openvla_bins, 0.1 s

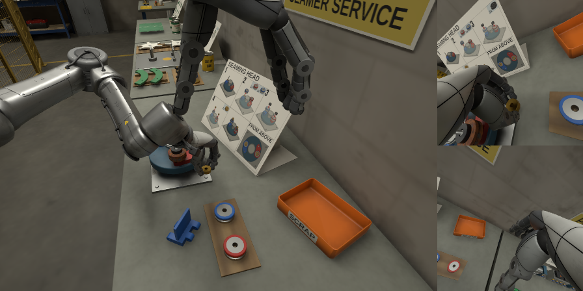R 18 -54 278, 2 80 60, 100 -7 5, 104, tips 9 -10 133, 25 112 135, 7 113 135, -11 113 131. L -39 67 727, 1 80 60, -63 47 -62, 21, tips 16 -32 134, 26 -70 135, 7 -69 135, -11 -46 60. Camera 1457, -2 -80 -60

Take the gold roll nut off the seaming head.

128 128 128 128 128 128 255 128 128 128 128 128 128 128 128 128 128 128 128 130 138 134 128 140 136 16 128 128 128 128 128 128 128 128 128 128 128 128
